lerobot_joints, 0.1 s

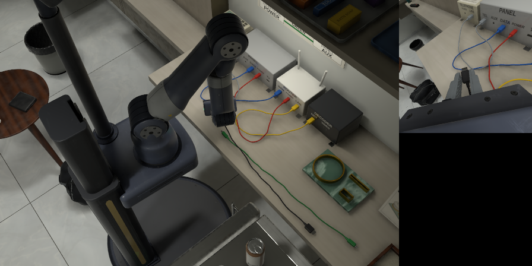R joints 21 49 130 -87 -51 2, 350 74 95, 33 70 -63, 90 -43 -1, 19. Torso joints 536. Camera -165 -816 1418, 24 51 -83, 84 -54 -9
{"j1.pos": 20.9, "j2.pos": 49.0, "j3.pos": 129.9, "j4.pos": -86.6, "j5.pos": -51.0, "j6.pos": 2.2, "grip.pos": 17, "t1.pos": 535.5}

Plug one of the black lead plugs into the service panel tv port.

{"j1.pos": 17.8, "j2.pos": 48.6, "j3.pos": 131.1, "j4.pos": -73.0, "j5.pos": -50.8, "j6.pos": 0.6, "grip.pos": 0, "t1.pos": 535.6}
